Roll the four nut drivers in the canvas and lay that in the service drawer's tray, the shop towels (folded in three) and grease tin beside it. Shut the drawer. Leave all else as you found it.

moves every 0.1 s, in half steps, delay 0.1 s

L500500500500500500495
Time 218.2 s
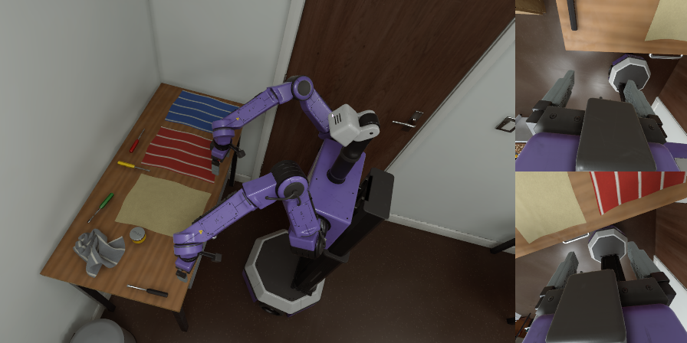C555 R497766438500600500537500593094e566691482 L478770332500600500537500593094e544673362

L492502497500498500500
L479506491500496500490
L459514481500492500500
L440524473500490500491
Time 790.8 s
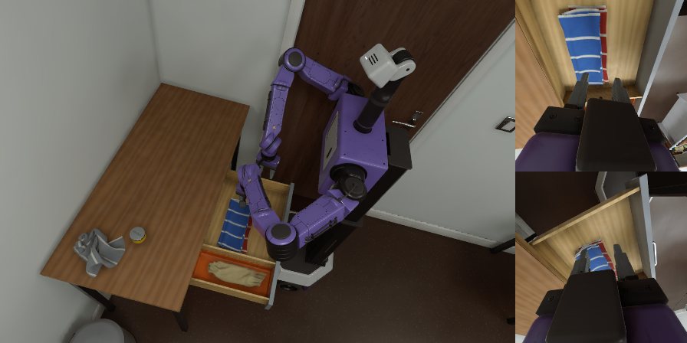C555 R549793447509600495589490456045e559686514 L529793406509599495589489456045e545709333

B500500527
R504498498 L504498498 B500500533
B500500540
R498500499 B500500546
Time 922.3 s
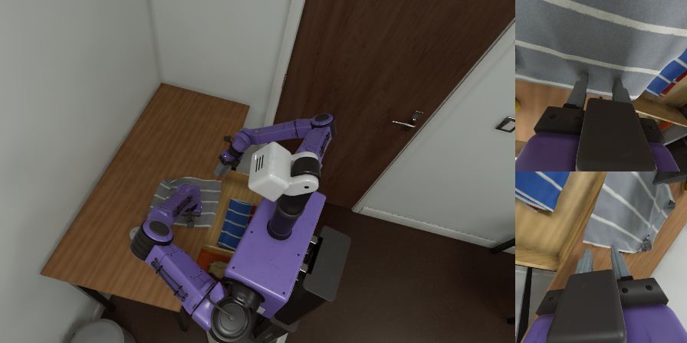C555 R495798447456585469432447449035e594715456 L468812395500600500600500499046e455707329

R476494502515466484500
R476494502517464485504
R475496503517462485500
R475496503517462485500
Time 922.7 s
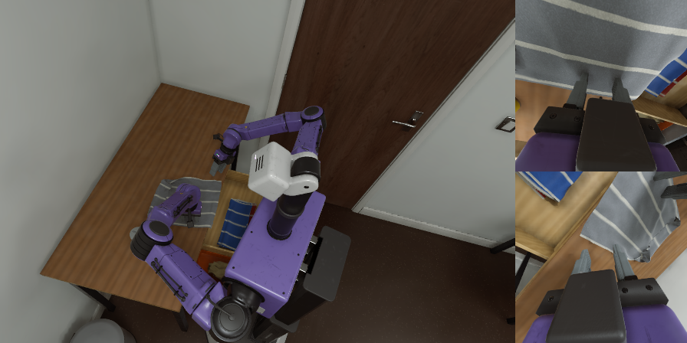C555 R491797448471591469440458432043e583711461 L468812395500600500600500499046e455707329

R476498504517464485500e431482517
R478498503517466488503
R479500501515470491500
R480500500515472494500 L501502498
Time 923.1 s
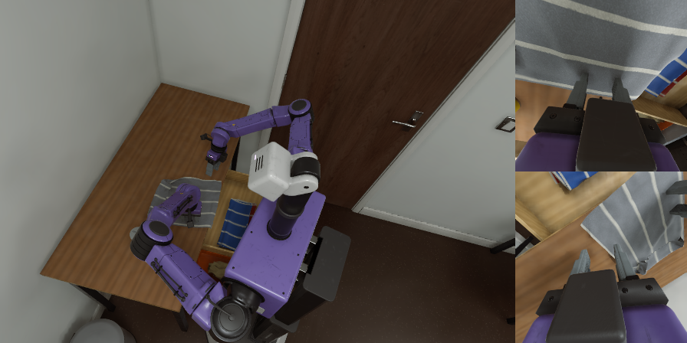C555 R487796448486596474454471416046e570707464 L468812395500600500600500499046e455707329

R481502498514474495500
R481500498514474495500
R481500498514474495500
R481500495514474495503
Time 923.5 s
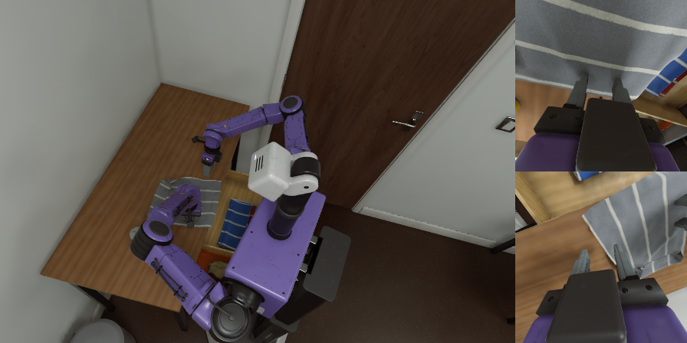C555 R483797448493598481469480407046e561705465 L468812394500600500600500499046e455707329

R481502492512474497500
R479502491514474498500
R479502491514474498500
R479502491514474498500
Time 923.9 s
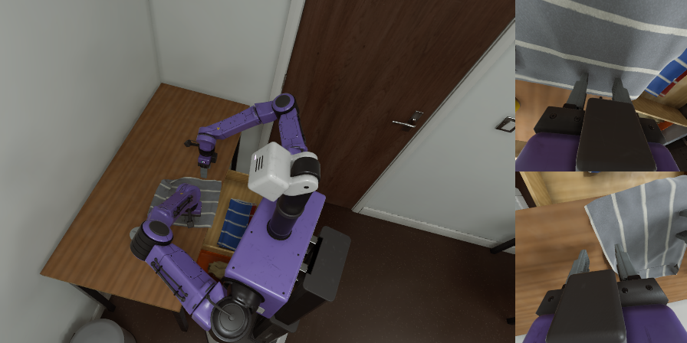C555 R480797447498599488484488402049e554702464 L468812394500600500600500499046e455707329

R482502491511476499500
R483502492510480500500
R486502492509482502500
R488502493507486501500
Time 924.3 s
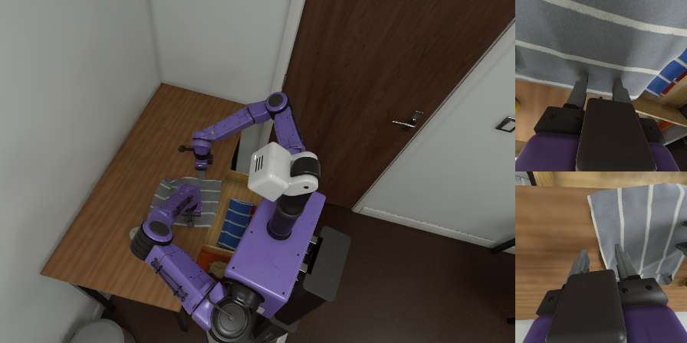C555 R476797446500600496500496400049e547701463 L468812394500600500600500499046e455707329

R492502494504490501500
hold
hold
hold
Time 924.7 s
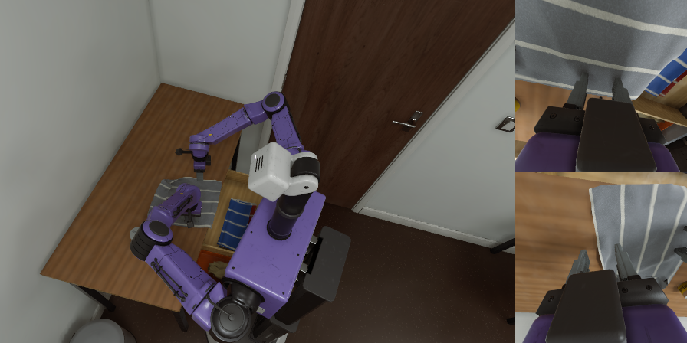C555 R474798445500600499507499400049e545700463 L468812394500600500600500499046e455707329

R500500500500496500500
R498500499500492500500
R497500498500486500500
R497500498500478500500
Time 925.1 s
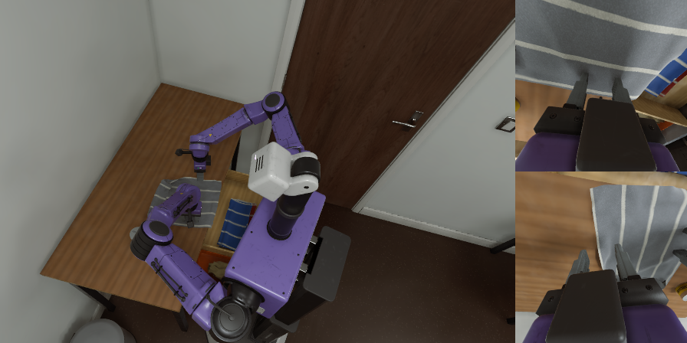C555 R474798445500600499510499401049e545700463 L468812394500600500600500499046e455707329

R495500496500470500500
R494500495502462501500
R494500495502458501500
R494502495500456500497
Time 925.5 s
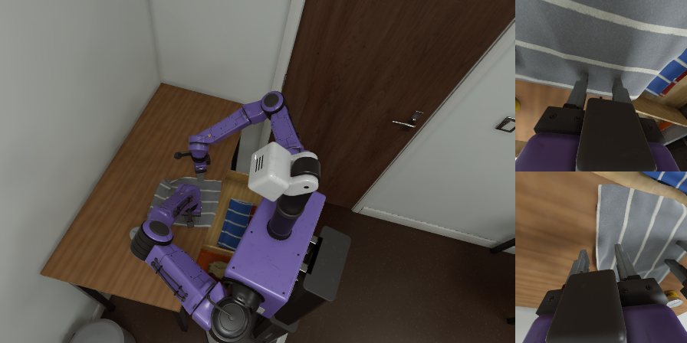C555 R473798444500600500529500404049e543700462 L468812394500600500600500499046e455707329

R494502495501456498500
R494504495501456498500
R494504495500456500500
R495504496500458500500
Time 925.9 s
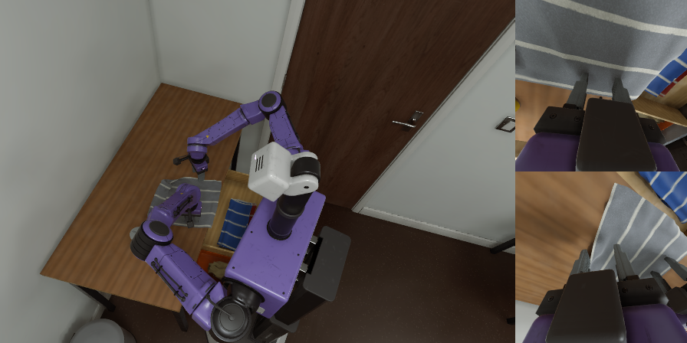C555 R472798443500600500555500416046e541699462 L468812394500600500600500499046e455707329

R495504496500458500500
R495504496500458500500
R495504496500460500500
R495506496500460500500
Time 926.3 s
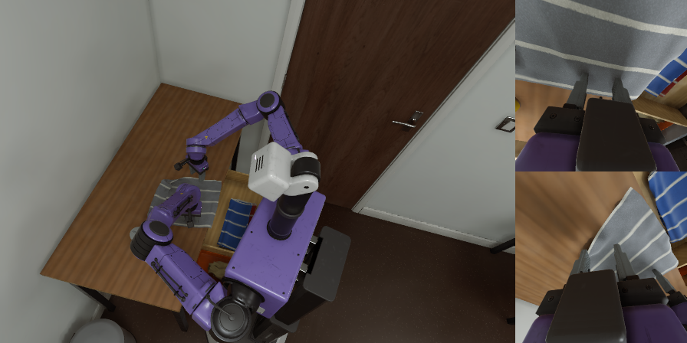C555 R471799442500600500575500434046e540699461 L468812394500600500600500499046e455707329

R495506496500460500500
R497506498500460500500
R497508498500460500500
R495510496500458500500
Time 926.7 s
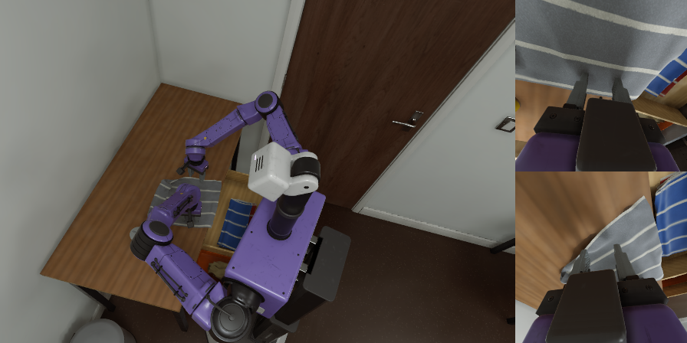C555 R471800442500600500589500455046e538699461 L468812394500600500600500499046e455707329

R495514496500456500500
R497514498500456500500
R497516498500458500500
R497518498500464500500
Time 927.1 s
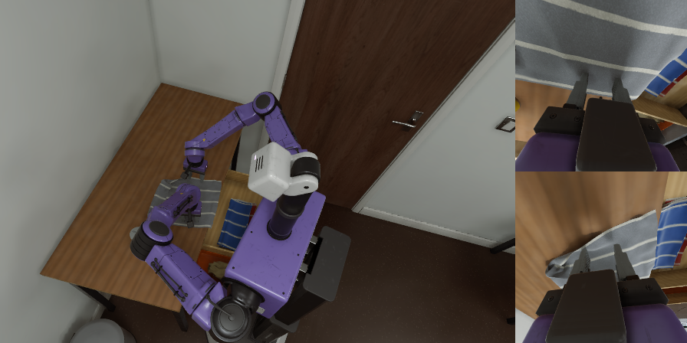C555 R470803441500600500598500481046e536699460 L468812394500600500600500499046e455707329

R498518499500472500500
R498518499500482500500
R498516499500490500500
R500516500
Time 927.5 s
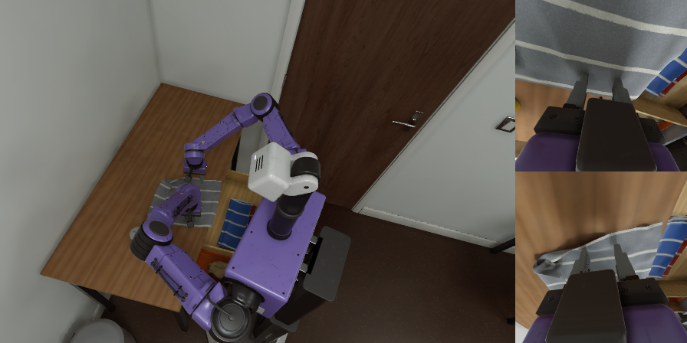C555 R470806441500600500600500498046e534700459 L468812394500600500600500499046e455707329

R499516502
R499516502
R499514502
R500514503
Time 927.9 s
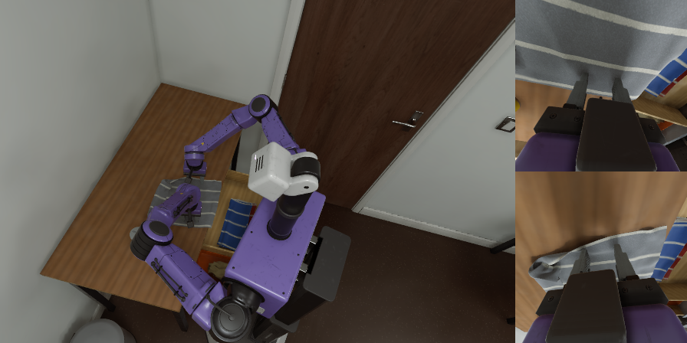C555 R469809441500600500600500498046e533702459 L468812394500600500600500499046e455707329

R499512504
R500510503
R500506503
R502504501
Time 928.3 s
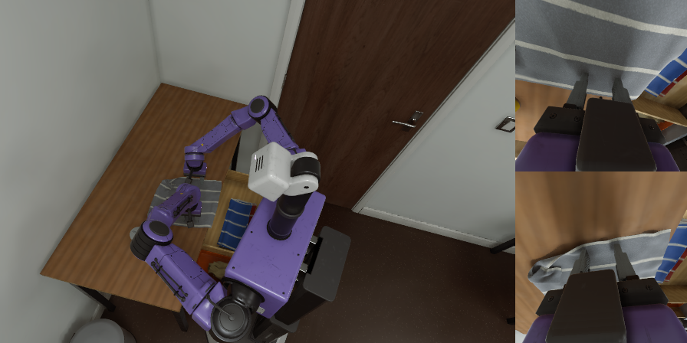C555 R469811442500600500600500498046e532703459 L468812394500600500600500499046e455707329

hold
hold
hold
hold
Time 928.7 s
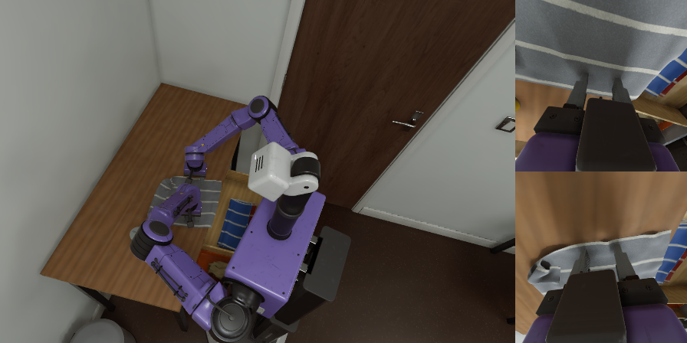C555 R470812442500600500600500498046e532703459 L468812394500600500600500499046e455707329

hold
R500500500
hold
R500502500
L501504498
R500504500
R500504500
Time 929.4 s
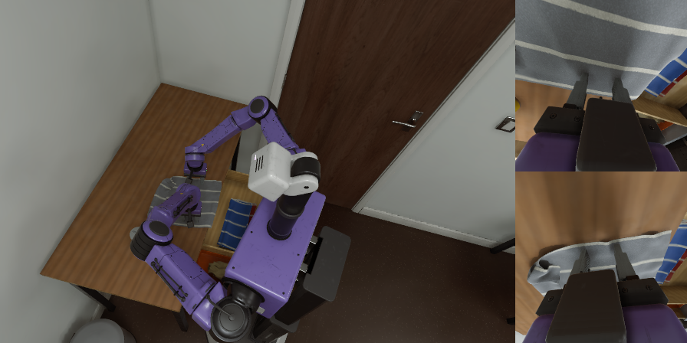C555 R470812442500600500600500498046e532703459 L468812394500600500600500499046e455707329

R500506500 L500506500
R500506500500500500495 L500506500500500500495
R498506499
L498504499
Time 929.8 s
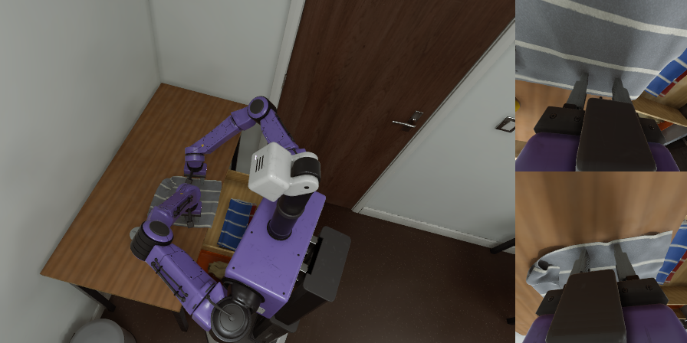C555 R470812442500600500600500498045e532704459 L468812394500600500600500499045e455707329

R497506500
L498506499
hold
hold
R499504502
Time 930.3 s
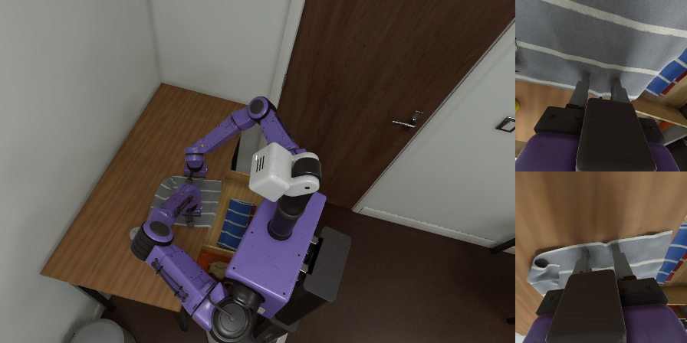C555 R470812442500600501600500498041e532704459 L469812394500600500600500499041e455707329

hold
R499506502
hold
hold
hold
R499504502
hold
hold
R499506502
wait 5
R499504502
hold
R499506502
hold
hold
hold
L498508499
hold
L498506499
R499504502
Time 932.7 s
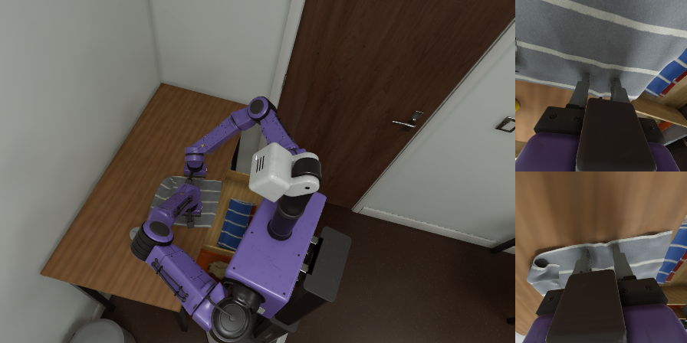C555 R470812442500600500600500498041e532704459 L469812394500600500600500499041e455707329

hold
R499506502
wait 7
R499504502
hold
R499506502
hold
hold
hold
hold
hold
L498508499
R499504502500500500495 L498506499500500500495
hold
R497506500 L496506499
